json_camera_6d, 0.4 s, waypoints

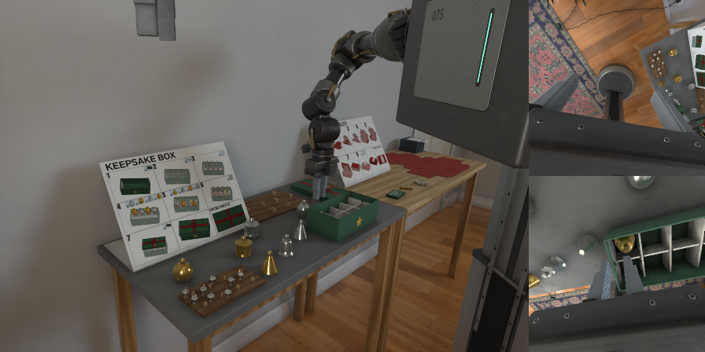R 175 59 1173, -3 95 31, 71 -20 67, 21. L -123 -173 427, -3 95 31, -8 -31 95, 110. Base. Camera 546, 3 -95 -31
{"right": {"position": [0.175, 0.059, 1.173], "rotation": [-0.702, -0.239, 0.671, 0.711, -0.196, 0.675], "gripper": 0.021}, "left": {"position": [-0.123, -0.173, 0.427], "rotation": [-0.996, -0.006, -0.091, -0.085, -0.311, 0.947], "gripper": 0.110}, "base": [0.000, 0.000, 0.000]}

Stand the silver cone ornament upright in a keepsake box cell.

{"right": {"position": [0.118, 0.079, 1.134], "rotation": [-0.707, -0.238, 0.666, 0.707, -0.203, 0.678], "gripper": 0.031}, "left": {"position": [-0.126, -0.171, 0.427], "rotation": [-0.996, -0.002, -0.090, -0.084, -0.312, 0.946], "gripper": 0.110}, "base": [0.001, 0.000, 0.000]}
